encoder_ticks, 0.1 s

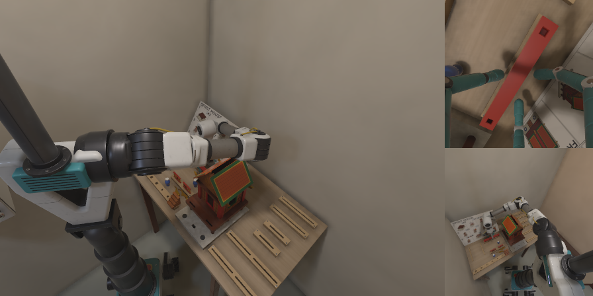R joints 38 70 -64 89 -107 67 -103, 425 -422 41, 0 1 -100, 52 -85 -1, 50, tips 0 -31 200, 27 16 199, -27 16 200. Torso joints 510. Base. Camera -426 -294 1037, 70 -18 -69, -19 -98 7
2480,2847,1325,3065,835,2805,879,50,0,-31,200,27,16,199,-27,16,200,510,0,0,2048

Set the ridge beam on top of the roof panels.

2480,2848,1325,3065,836,2805,879,45,0,-27,200,24,14,199,-24,13,200,510,0,0,2048
